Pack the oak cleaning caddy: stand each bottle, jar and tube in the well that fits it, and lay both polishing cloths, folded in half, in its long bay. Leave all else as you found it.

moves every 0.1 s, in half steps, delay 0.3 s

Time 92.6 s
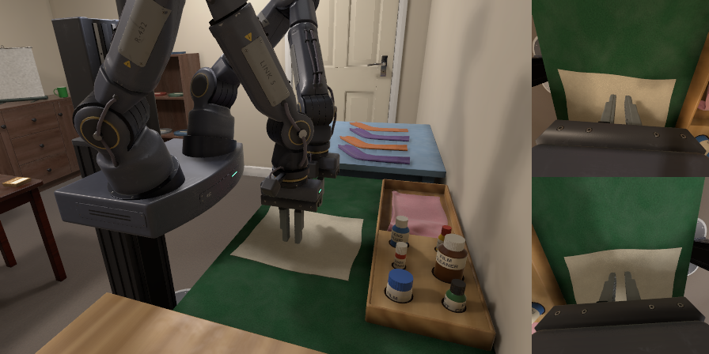C521 R512593397501600500407501538015e478465383 L529593438500600500593500462015e522471485

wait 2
R498512501499500503513 L497514499500500500513
R497528502 L496530501
R496542501 L496542501
R496544501 L497542499498500501500
R497534502500502500500 L497534499
R498522501 L496524501
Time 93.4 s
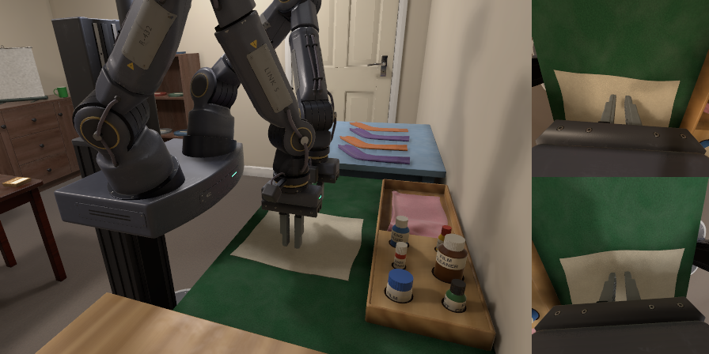C521 R512598397500600500407500538016e482468384 L529598438500600500593500462015e523474481

R498510501 L496510501
hold
L498504501
hold
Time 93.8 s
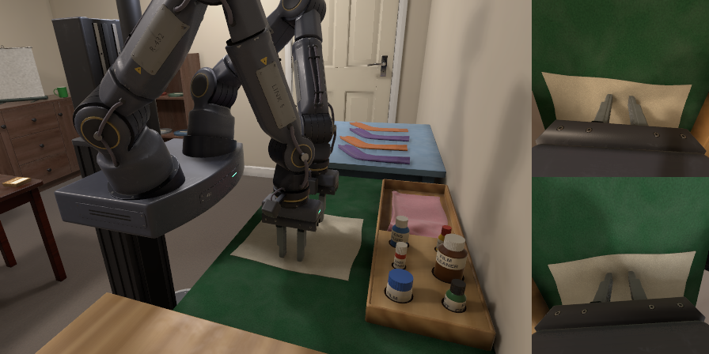C521 R512603397500600500408500538028e486471385 L528603438500600500593500462028e525477478

R497502499500500500495 L498502501500502500495
hold
L498504501500500500500
hold
R498504501 L498504501500500500495
R498504501498500501495 L498502501
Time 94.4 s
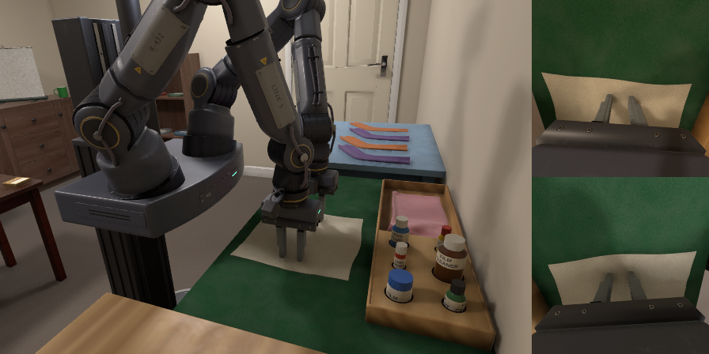C521 R512603397500600500408500538028e486471385 L528603438500600500592500462028e525477478

L498502501500500500495
R496502501501498502495 L498504501
L498504501500500500495
R497504499500500500495
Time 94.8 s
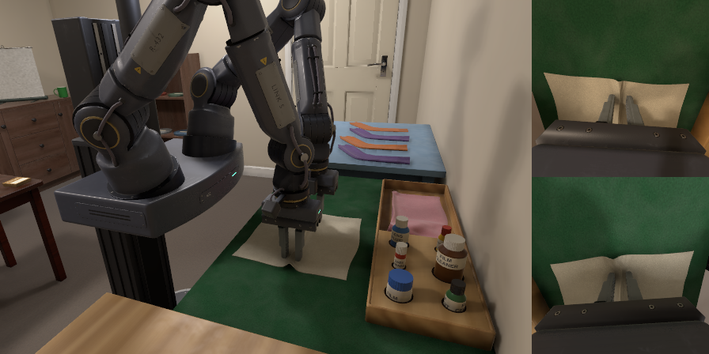C521 R512603397500600500408500539019e486471386 L528603438500600500592500462020e525477478

L499502503500500500497
R496502501500500500497
L498504501500500500497
R497504499498500501497
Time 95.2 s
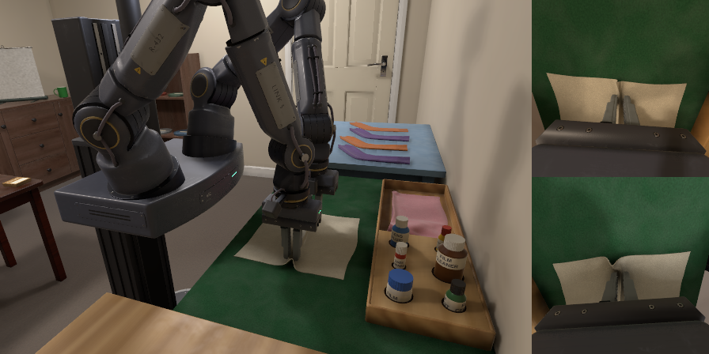C521 R512603397500600500408500538009e486471385 L528603438500600500592500462007e525477478

hold
hold
hold
R497502499
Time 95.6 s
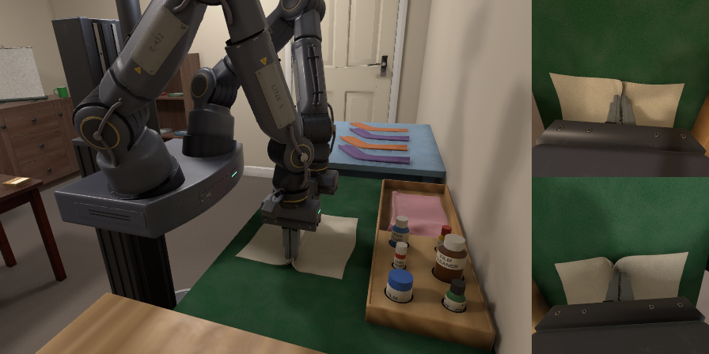C521 R512603397500600500408500538002e486471386 L528603438500600500592500462002e525477478

R497502499500500500504
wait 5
R497486499 L498486501
R497464499 L499464503
R498436501 L499436503
R499416503 L499416503
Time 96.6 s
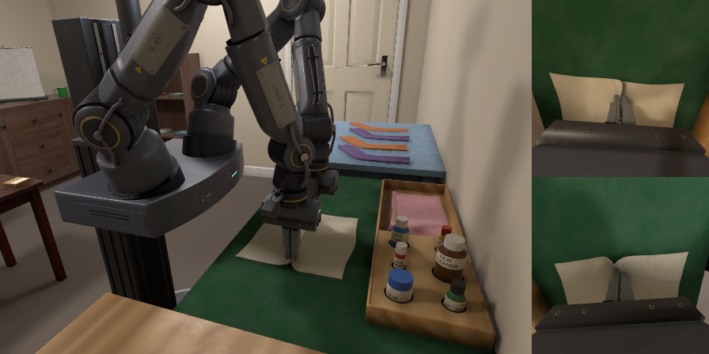C521 R512603397500600500408500538002e485471385 L528603438500600500592500462002e524477479

R507408507 L507408507499500498500
R518412512499500498500 L517412515
R536418521499498496500 L536418524499500496500
R552430530498498494500 L550430531497498492500
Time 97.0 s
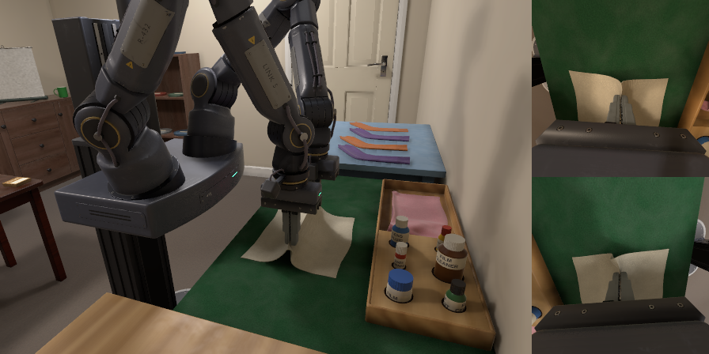C521 R512591397500600500407500538002e477464383 L529591438500600500592500462002e521470485

R566448540496500491500 L564448541496498491500
R577462547495500489500 L576462548496498491500
R582472550495498489500 L582472550498498489500
R584478549495498489500 L582478550497498488500
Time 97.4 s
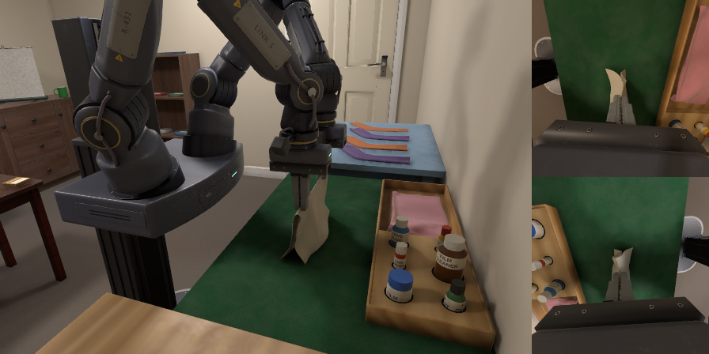C521 R521573402503600499407504537002e469458385 L537573443504600498593495463002e515462501

R586480548495498486500 L582480550495500486500
R586482545495500486500 L586480548495500486500
R590484536494500485500 L588482537494498485500
R595486523492500481500 L593486526493498483500
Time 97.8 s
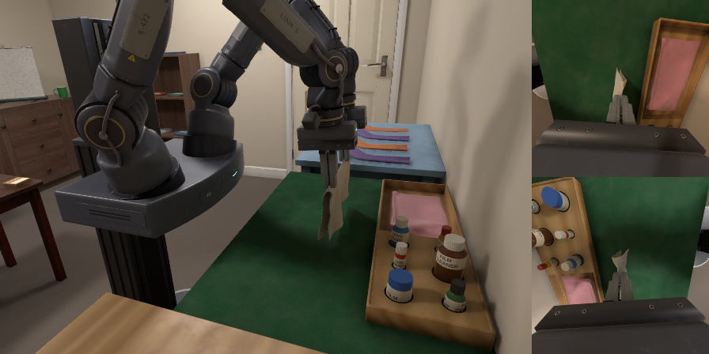C521 R538568413511599495408512536002e476460393 L554568453512599495592487464002e514461510

R597490507491498477500 L596492510493498478500
R599494496492498474500 L599494496490500475500
R594500482490500475500 L595496484489500473500
R597500475489500473500 L595498477491500472500
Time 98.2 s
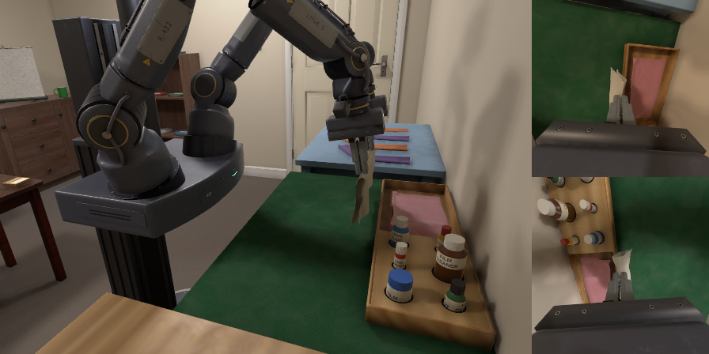C521 R558565419522597491409524535002e484465401 L573564461523597491591475465002e516463513

R595502472489500473500 L594502475491500472500
R592504472491500472500 L590504473490500475500
R581514474491500477500 L581512477493500478500
R571522476492500481500 L570520479494500480500
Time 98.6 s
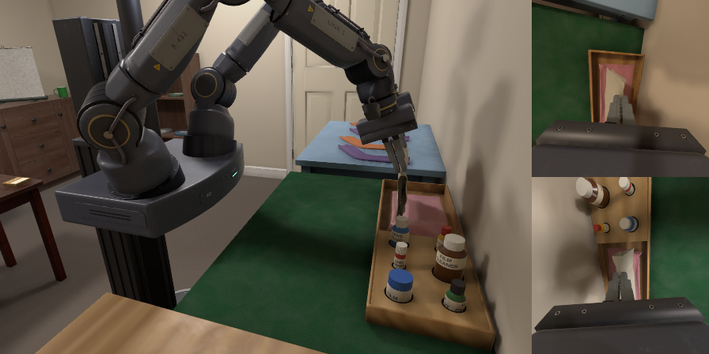C521 R578565416539591485415542532002e492472406 L594564457540590484584457468002e522469509

R548534482497500488500 L548532482
R525540488498500494500 L524540489497498495500
R496542498500500500500 L497542499500498500500
R473540506502500503500 L472538509502500503500
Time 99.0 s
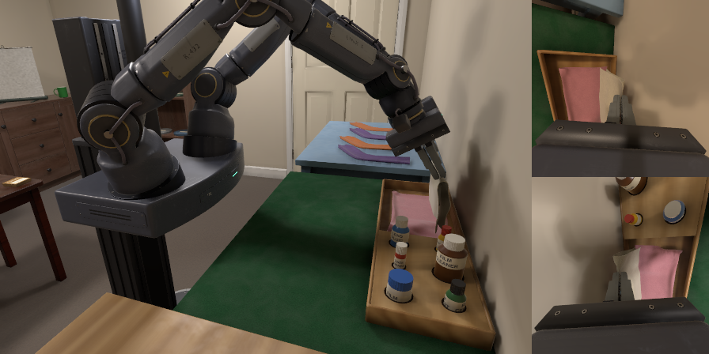C521 R595568412551583480422555530002e498481409 L610568453552583480577444470002e529476504

R457540512504500509500 L459536514503500508500
R454542514505500514500 L455542516505500511500
R454544514506500515500 L455544516506500515500
R454546514506500515500 L454546517507500517500
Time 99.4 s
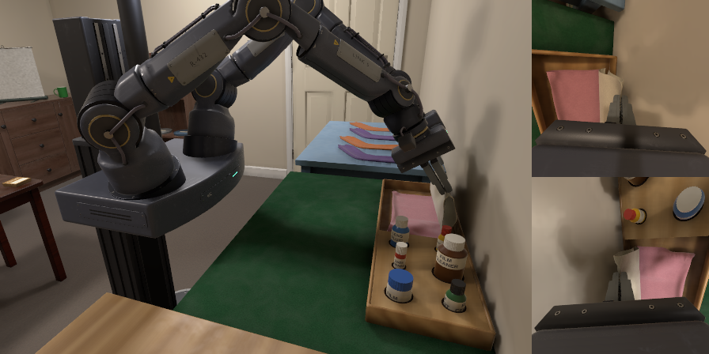C521 R594577412551584481422554530002e500484410 L609577454551584480578445470002e530478502

R454544514506500515500 L455544516507500517500
R454546514506500515500 L455546516508500516500
R454546514507500517500 L455546516506500515500
R457542515506500515500 L458542516505500514500
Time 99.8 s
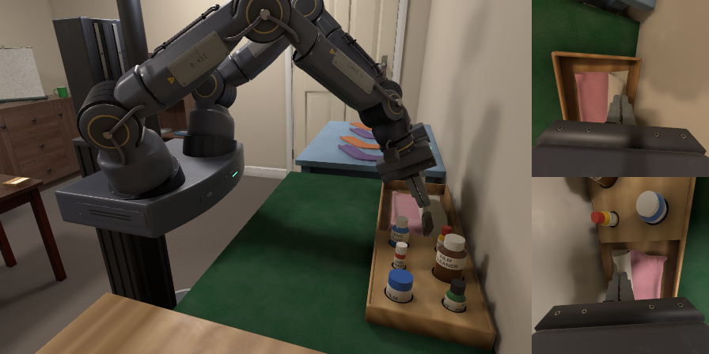C521 R586585415543589484417546532002e500485409 L601585457543589483583454469002e531479503

R465532512505500511500 L466534514505500511500
R474522508504500509500 L475522510506500508500
R485510503 L486510505
hold
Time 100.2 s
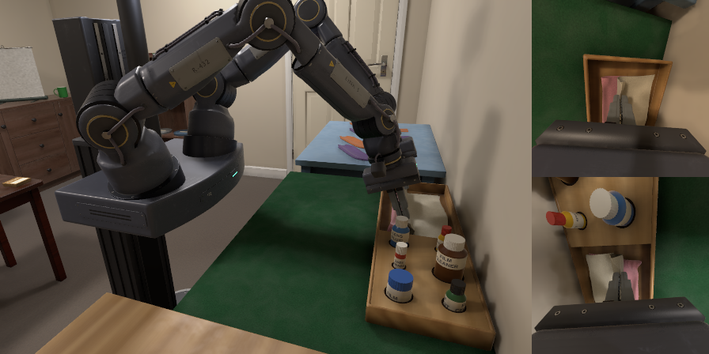C521 R576596419531594488412534534002e502488408 L591596460532594487588466467002e533483503

hold
R499498498 L497498499
R499498498500500500513 L497498499500500500513
hold
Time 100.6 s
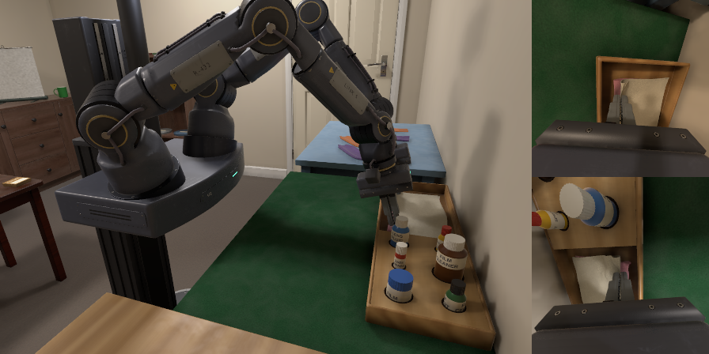C521 R574598420528595489411530534002e502488407 L589598461529595489589469466002e534483503

hold
hold
hold
hold
hold
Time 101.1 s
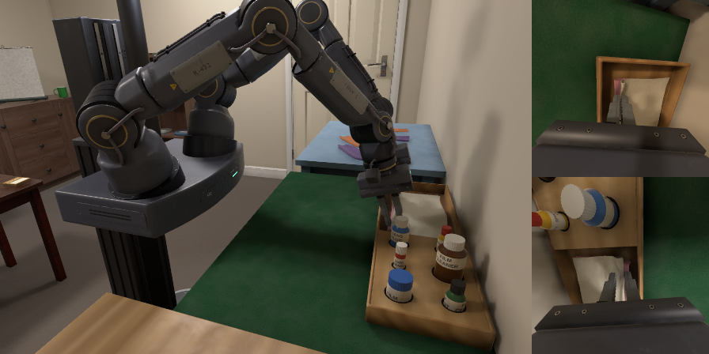C521 R574598420528595489411530534015e502489407 L589598461529595489589469466015e534483503

R496490501 L496488501
R491476501 L493474500501500502500
R483454504502500503500 L485454503502500506500
R474436508502500506500 L474436508503500508500
R461428514504500509500 L459430514504500509500
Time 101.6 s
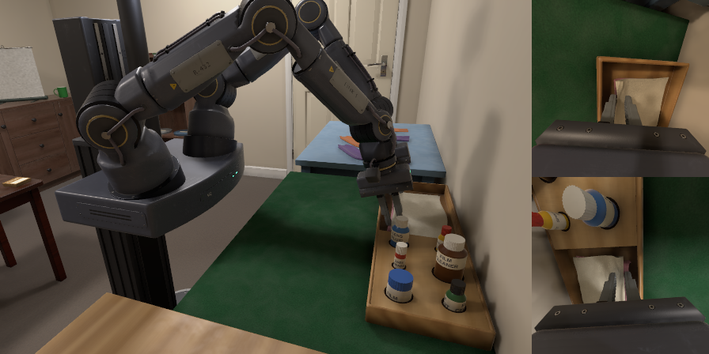C521 R573596420528595489411530534015e502487407 L589596461529595489589469466015e533482504

R444434521505500511500 L443434519505500511500
R432438524505500514500 L432438524505500514500
R426444526506500515500 L429442527506500515500
R427444528506500515500 L429446527506500515500
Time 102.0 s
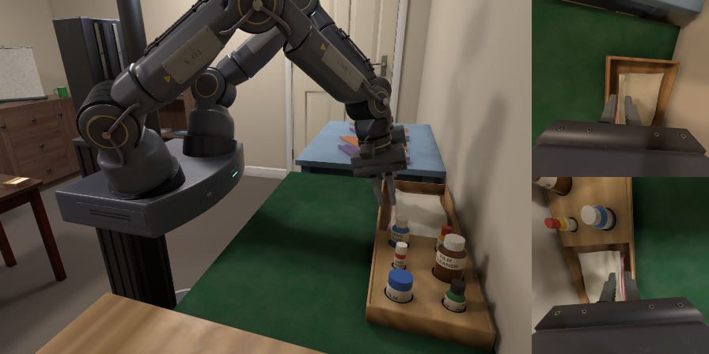C521 R566583423522597492409524535015e495477404 L581583464522597492591476465015e526473510

R432448524505500514500 L431448523506500515500
R442456522505500511500 L441456520505500511500
R457470515504500509500 L457468515504500509500
R474484508 L474482508
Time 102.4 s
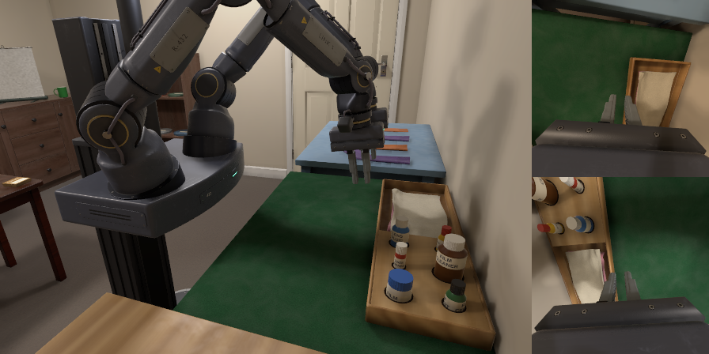C521 R551571428513599495407514535015e487468401 L567571469512599495593487465015e517464516

hold
R496498501
hold
hold
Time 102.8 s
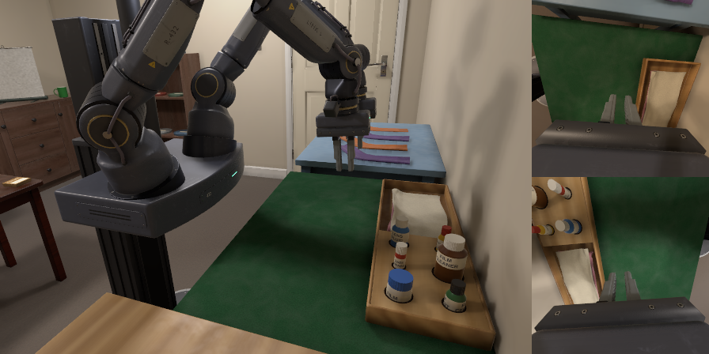C521 R545567430508600497407509535015e484465400 L561567471508600497593491465015e512461518

hold
hold
hold
R498498497
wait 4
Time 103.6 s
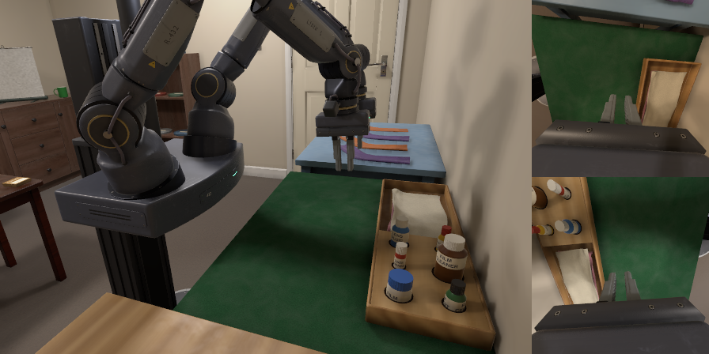C521 R545567430508600497407509535015e483465400 L561567471508600497593491465015e512461518

hold
hold
hold
hold
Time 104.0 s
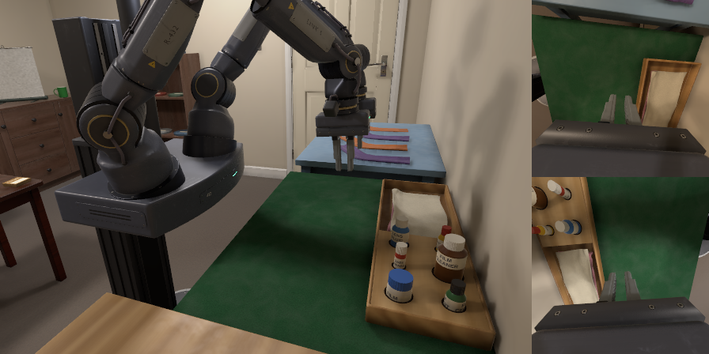C521 R545567430508600497407509535015e483465400 L561567471508600497593491465015e512461518

hold
hold
hold
hold
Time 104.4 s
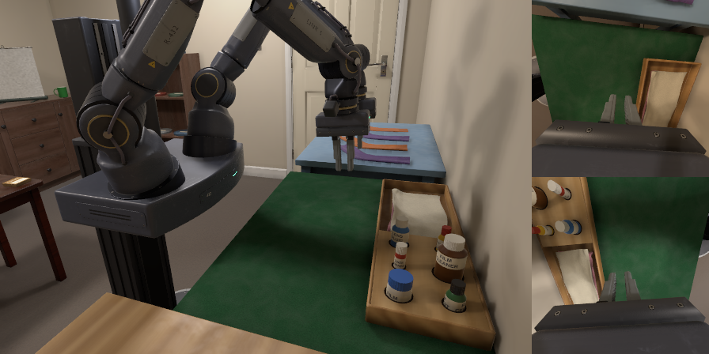C521 R545567430508600497407509535015e483465400 L561567471508600497593491465015e512461518

done
